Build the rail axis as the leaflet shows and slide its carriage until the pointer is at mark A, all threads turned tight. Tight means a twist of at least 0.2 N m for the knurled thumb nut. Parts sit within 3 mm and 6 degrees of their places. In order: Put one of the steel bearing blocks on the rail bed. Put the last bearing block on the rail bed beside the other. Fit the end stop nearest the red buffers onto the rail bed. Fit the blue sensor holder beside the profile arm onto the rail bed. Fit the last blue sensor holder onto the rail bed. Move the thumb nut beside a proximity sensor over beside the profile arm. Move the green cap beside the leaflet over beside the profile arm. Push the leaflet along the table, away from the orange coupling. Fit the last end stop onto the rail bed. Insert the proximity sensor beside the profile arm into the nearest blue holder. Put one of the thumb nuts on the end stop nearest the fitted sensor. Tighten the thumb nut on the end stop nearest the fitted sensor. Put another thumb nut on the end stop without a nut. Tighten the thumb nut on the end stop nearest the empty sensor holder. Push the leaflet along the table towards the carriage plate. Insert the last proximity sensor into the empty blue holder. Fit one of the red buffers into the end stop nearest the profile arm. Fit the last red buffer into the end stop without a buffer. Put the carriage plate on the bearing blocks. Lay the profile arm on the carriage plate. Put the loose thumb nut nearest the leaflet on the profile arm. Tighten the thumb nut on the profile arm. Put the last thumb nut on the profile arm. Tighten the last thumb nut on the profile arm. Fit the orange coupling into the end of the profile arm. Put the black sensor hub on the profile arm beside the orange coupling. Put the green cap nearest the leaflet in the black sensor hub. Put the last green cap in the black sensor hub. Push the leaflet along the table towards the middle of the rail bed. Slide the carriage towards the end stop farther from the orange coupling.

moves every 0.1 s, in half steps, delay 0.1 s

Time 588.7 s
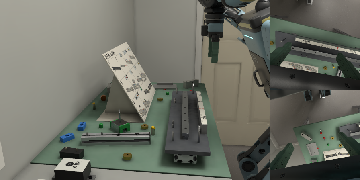C517 R597515574500600500484500401110e605478649 L570540492499600500484500401110e609473427

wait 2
L499498498
L496498493501498502500
L495496489501496504500
L494494485501496504500e516502489
L492492479501494504500e519502488
L491490476502492506500e523506485
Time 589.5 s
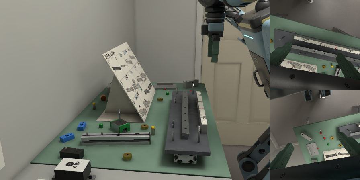C517 R597515574500600500484500401110e605478649 L569540490497600501486501401110e611474425

L490488472504492505500e526510482
L489488470504492505500e527512479
L488488466504490507500e529516477
L489488464505490509500e533518476
L491488461505490509500e532522474
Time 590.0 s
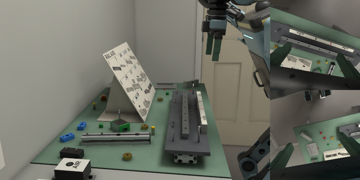C517 R597515574500600500484500401110e605478649 L566537482491600504494503400110e618477420

L490490459504490507500e530526474
L488492460506490507500e530530474
L490494459509490508500e530534474
L493494460509490508500e529538473
L491498463509492508500e524542474
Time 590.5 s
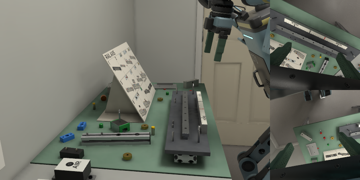C517 R597515574500600500484500401110e605478649 L563534471484598509503510400110e627485412

L490502465508494506500e520546475
L488504468508494506500e517546478
L490506472510496505500
L489508478510498505500
L487510485508500506500e499552484
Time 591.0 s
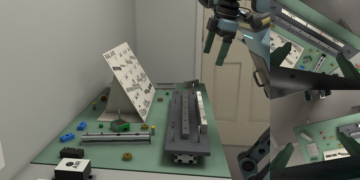C517 R597515574500600500484500401110e605478649 L561534462477596517507519402110e632498406

L485510490508500506500e492556486
L484512494507502504500e486554489
L481512499507504504500e481550493
L481510506506506505500e474544497
L479508513504508505500e468542499
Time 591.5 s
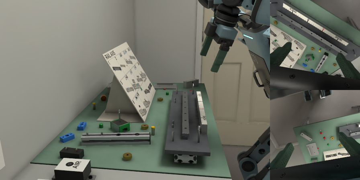C517 R597515574500600500484500401110e605478649 L556537460473593525505527404110e630512403

L478508517502510506500e465538500
L477504521502512506500e462532505
L476502524500512506500e459524508
L476500526497512505500e457522509
Re502496501 L477496528495512506500e456512513
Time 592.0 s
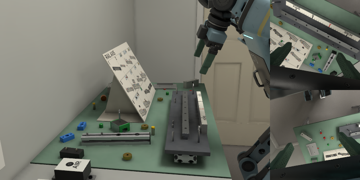C517 R597515574500600500484500401110e605478649 L550539465471591529494529404110e620522404

L477494530495512506500e456504513
L478490531494512508500e456500513
L477488530492512509500e457496517
L481490527490512507500e462492513
L482488524490510507500e465486516
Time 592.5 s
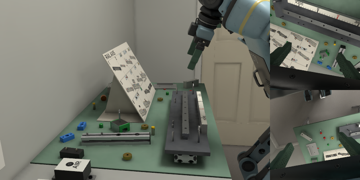C517 R597515574500600500484500401110e605478649 L544537472469591528482523404110e608523407

L484486523490510507500e467486516
L486484523490508507500e472482512
L487486520490508507500e475482514
L488486516492506507500e477482513
L489486514491506505500e479484513
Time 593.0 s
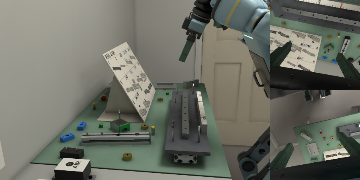C517 R597515574500600500484500401110e605478649 L540533479465591521472512405110e600519412

L491486513491506505500e483482511
Re498504501 L491488511492504507500e488482510
L492492509493502504500e492486507
L495492506495502504500e493490506
L497490505497502503500e495488506
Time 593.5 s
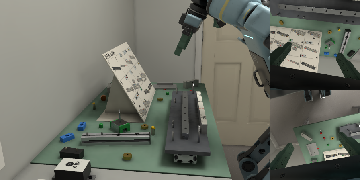C517 R597515574500600500484500401110e605478649 L537531482462591516468503405110e596514415

L499496504496502501500
hold
hold
hold
R501502502
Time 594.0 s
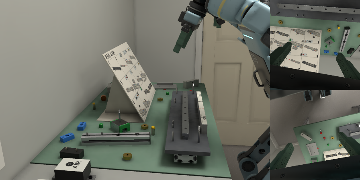C517 R597515574500600500484500401110e605478649 L537529483460591514467500406110e595513416

R499508519
R496518543
R494530571
R492540594e538550580
R491544605e551558589
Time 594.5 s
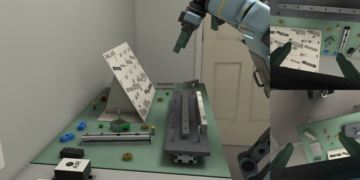C517 R596520585500600499484499401110e607483657 L537529482460591514467500406110e595513416

R492546607e558562583
R492546607e566562576
R490546609
R490546609
R490546607
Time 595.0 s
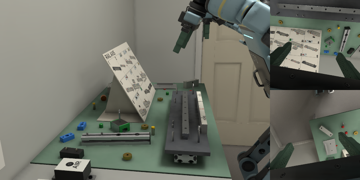C517 R593533615500600499484499401110e624500679 L537529482460591514467500406110e595513416

R490546607
R492544607
R491544605
R491542598
R492532578
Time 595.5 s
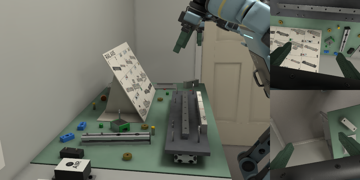C517 R591545644500600499484499401110e645515690 L537529482460591514467500406110e595513416

R492520552
R495510524
R498502507
hold
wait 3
B501504500
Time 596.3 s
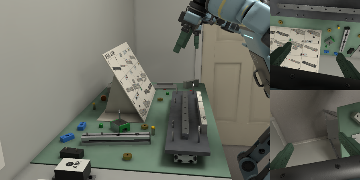C517 R590549653500600500484500401110e652519692 L537529482460591514467500406110e595513416

B502510500
B503517499
B505523499
B506528499
B506531499
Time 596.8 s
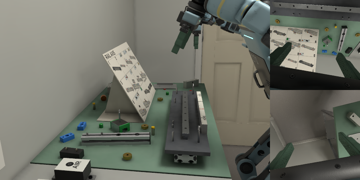C517 R588549647499600500483499401110e650519685 L535529477460591514466500406110e592513410

B507533499
B507534499
B507533499
B506531499
B505527499
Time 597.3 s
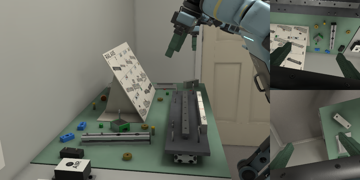C517 R581549630500600500483500401110e644519669 L528529460461591514466500406110e585513393

B504522499
B503515500
B502509500
hold
hold
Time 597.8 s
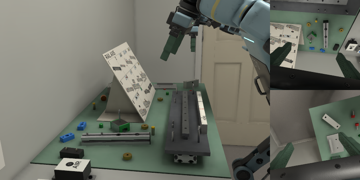C517 R578549620500600500483500401110e641519659 L523529450461591515466500406110e581513383

hold
hold
hold
L483518505498486494466
L465538515497470488500
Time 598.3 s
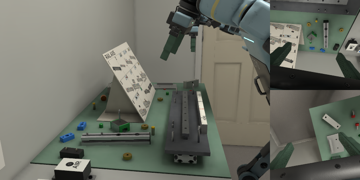C517 R578549620500600500483500401110e641519659 L524529450461591514466500406110e581513383

L445560527496454480500
L431576535497440476500
L422586540500434473500
L422588540504432472500
L423588543509432472500
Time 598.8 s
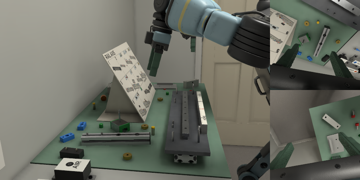C517 R578549620500600500483500401110e641519659 L508546457476597498510501401076e564514398

L421588544509434474500
L422590540509446481500e451528587
L426588532509462487500
L442570521507478494500
L460550512
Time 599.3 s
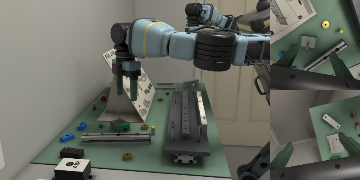C517 R578549620500600500483500401110e641519658 L488570467499600499559500420076e549522421

L478526504
hold
hold
hold
L499516496
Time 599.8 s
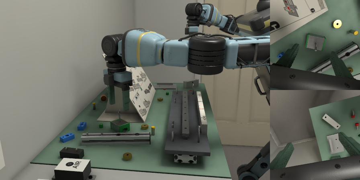C517 R578549620500600500483500401110e641519659 L482577468499600500562500422076e547525427

L498536492
L498548494
L499546498
L500544500
L500542500
